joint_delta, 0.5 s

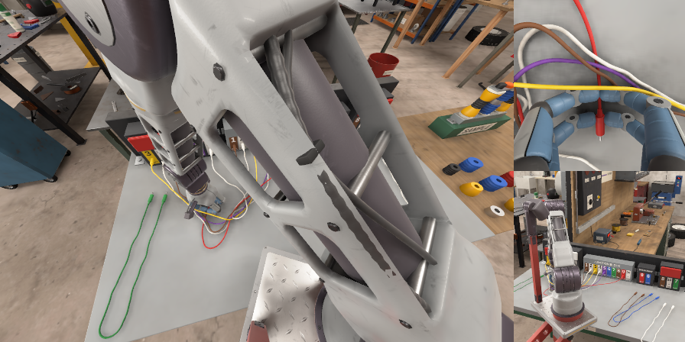R joints -67 44 116 -3 20 -24, 437 447 -1, 1 -1 -100, -6 100 -1, 0, tips 19 -7 132, 18 8 132, -18 13 130, -18 -12 131. Torso joints 484. Base. Head 16 55. Camera 242 210 594, 55 16 -82, 28 -96 0

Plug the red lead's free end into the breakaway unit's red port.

R517499489497512485501t500518484i500470475m500472479r500528478 B500500500
